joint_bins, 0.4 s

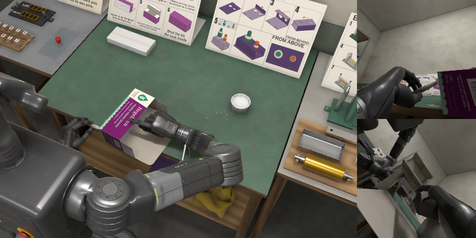R joints 73 36 -122 71 30 65 19, 445 -64 850, 18 82 -54, -25 57 78, 0, tips 32 78 95, 29 110 121, 5 40 64, -10 38 59, -22 37 54. L joints 21 37 -92 100 -92 -93 148, 362 117 844, 93 -31 -18, -30 -42 -86, 8, tips 15 -35 124, 24 -58 125, 6 -59 125, -10 -42 56, -22 -42 51. Torso joints 310. Base. Camera -232 -493 1976, 54 24 -81, 42 -91 1

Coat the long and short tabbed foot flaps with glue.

128 128 128 128 128 128 128 0 128 128 128 127 127 129 128 128 128 128 128 128 128 128 128 128 125 128 128 128 128 126 0 128 128 128 128 128 128 128 128 128 128 128 128 128 128 128 128 128 128 128
